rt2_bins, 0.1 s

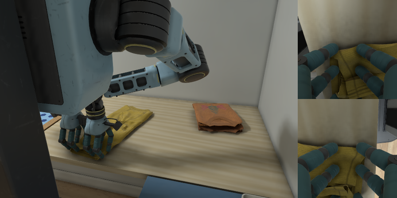R 222 -20 21, 0 0 -100, -99 10 0, 24, tips 18 -20 131, 19 20 131, -19 20 131, -19 -20 131. L 235 83 21, 0 0 -100, 99 -10 0, 24, tips 18 20 131, 19 -20 131, -19 -20 131, -19 20 131. Base. Camera -328 -364 465, 89 27 -38, 28 -96 -2

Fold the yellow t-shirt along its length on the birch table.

0 129 128 128 128 128 128 221 128 128 128 128 128 128 128 128 128 128 128 128 129 128 127 128 128 128 223 128 128 128 128 128 128 128 128 128 128 128 128 128 128 128
